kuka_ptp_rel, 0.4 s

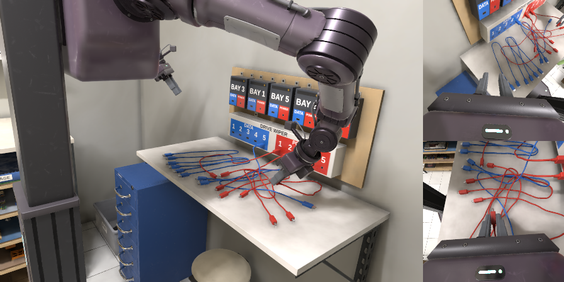R joints 62 55 -93 82 -50 22 20, 457 -201 71, -6 59 -80, 99 11 0, 11. L joints 57 98 -75 115 -38 14 65, 450 357 240, 44 -43 -79, -71 -71 0, 23. Torso joints 859. Base. Camera -198 -737 453, 58 75 -31, 80 -59 5

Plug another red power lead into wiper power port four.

R: PTP_REL {A1 -9.10, A2 7.07, A3 7.67, A4 11.04, A5 12.99, A6 -13.41, A7 22.23}
R: GRIP(0.0)
